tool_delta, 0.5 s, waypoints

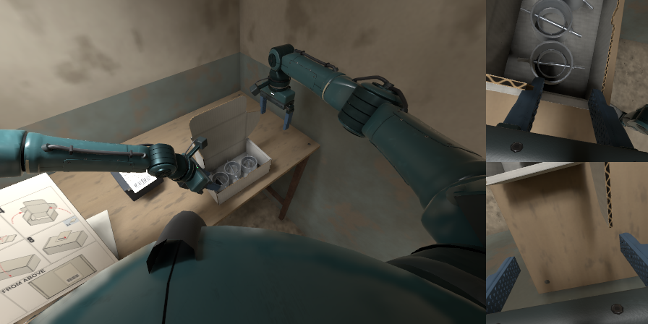R 114 454 571, 2 100 -2, -61 3 79, 110. L -101 518 340, 39 87 31, 61 1 -79, 50. Base. Camera 613, 0 78 63, 100 0 0

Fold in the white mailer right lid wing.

R500500500500500500500 L492500513500500500500 B500500500
